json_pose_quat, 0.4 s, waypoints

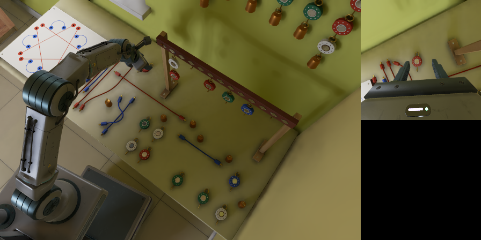R 708 -15 110, 43 -9 -90, -46 -88 -13, 58. Base. Camera 188 -454 1131, 32 17 -93, 45 -90 -1
{"arm": {"position": [0.708, -0.015, 0.110], "rotation": [0.011, -0.942, 0.246, -0.227], "gripper": 0.058}, "base": [0.000, 0.000, 0.000]}

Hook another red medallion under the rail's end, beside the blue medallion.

{"arm": {"position": [0.734, 0.013, 0.057], "rotation": [0.000, -0.960, 0.279, 0.004]}}
